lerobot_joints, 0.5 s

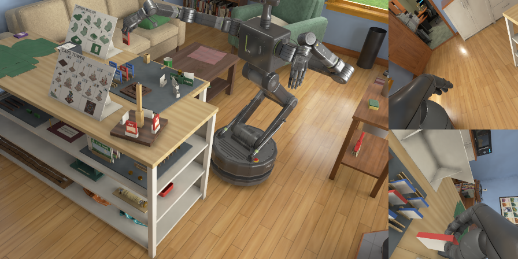R joints 107 49 -81 51 57 -67 -15, 663 -561 286, 5 -58 -81, 100 9 0, 8, tips 15 33 124, 24 55 126, 6 57 125, -10 43 56, -22 42 51. L joints 112 101 -59 135 88 -108 58, 276 428 294, 0 0 -100, -86 -50 0, 96, tips 15 12 123, 21 -106 124, 4 -106 125, -13 -107 122, -28 -104 102. Torso joints 235. Base. Camera 1770 1313 1183, -54 -58 -60, -76 64 7
{"right_j1.pos": 106.8, "right_j2.pos": 48.9, "right_j3.pos": -81.3, "right_j4.pos": 50.7, "right_j5.pos": 56.9, "right_j6.pos": -66.8, "right_j7.pos": -14.7, "right_grip.pos": 8, "right_thumb_x.pos": 14.5, "right_thumb_y.pos": 33.4, "right_thumb_z.pos": 124.3, "right_index_x.pos": 24.4, "right_index_y.pos": 55.4, "right_index_z.pos": 126.0, "right_middle_x.pos": 5.8, "right_middle_y.pos": 56.5, "right_middle_z.pos": 124.9, "right_ring_x.pos": -10.3, "right_ring_y.pos": 43.1, "right_ring_z.pos": 55.7, "right_little_x.pos": -22.1, "right_little_y.pos": 42.1, "right_little_z.pos": 51.1, "left_j1.pos": 111.7, "left_j2.pos": 100.8, "left_j3.pos": -58.8, "left_j4.pos": 134.8, "left_j5.pos": 87.8, "left_j6.pos": -108.0, "left_j7.pos": 57.5, "left_grip.pos": 100, "left_thumb_x.pos": 15.0, "left_thumb_y.pos": 12.0, "left_thumb_z.pos": 123.1, "left_index_x.pos": 21.1, "left_index_y.pos": -105.7, "left_index_z.pos": 124.2, "left_middle_x.pos": 4.0, "left_middle_y.pos": -106.2, "left_middle_z.pos": 125.3, "left_ring_x.pos": -12.6, "left_ring_y.pos": -106.9, "left_ring_z.pos": 121.5, "left_little_x.pos": -28.1, "left_little_y.pos": -104.4, "left_little_z.pos": 102.2, "t1.pos": 234.7, "forward.pos": 0.0, "left.pos": 0.0, "turn_left.pos": 0.0}

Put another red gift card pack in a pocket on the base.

{"right_j1.pos": 106.8, "right_j2.pos": 48.8, "right_j3.pos": -81.3, "right_j4.pos": 50.6, "right_j5.pos": 56.9, "right_j6.pos": -66.8, "right_j7.pos": -14.7, "right_grip.pos": 0, "right_thumb_x.pos": 15.8, "right_thumb_y.pos": 44.9, "right_thumb_z.pos": 121.1, "right_index_x.pos": 22.5, "right_index_y.pos": 49.1, "right_index_z.pos": 123.6, "right_middle_x.pos": 5.5, "right_middle_y.pos": 50.9, "right_middle_z.pos": 122.2, "right_ring_x.pos": -10.4, "right_ring_y.pos": 43.3, "right_ring_z.pos": 55.3, "right_little_x.pos": -21.7, "right_little_y.pos": 42.1, "right_little_z.pos": 51.2, "left_j1.pos": 111.7, "left_j2.pos": 100.8, "left_j3.pos": -58.8, "left_j4.pos": 134.8, "left_j5.pos": 87.8, "left_j6.pos": -108.0, "left_j7.pos": 57.5, "left_grip.pos": 100, "left_thumb_x.pos": 15.0, "left_thumb_y.pos": 12.0, "left_thumb_z.pos": 123.1, "left_index_x.pos": 21.1, "left_index_y.pos": -105.7, "left_index_z.pos": 124.2, "left_middle_x.pos": 4.0, "left_middle_y.pos": -106.2, "left_middle_z.pos": 125.3, "left_ring_x.pos": -12.6, "left_ring_y.pos": -106.9, "left_ring_z.pos": 121.5, "left_little_x.pos": -28.2, "left_little_y.pos": -104.4, "left_little_z.pos": 102.2, "t1.pos": 234.7, "forward.pos": 61.6, "left.pos": 125.6, "turn_left.pos": -8.9}
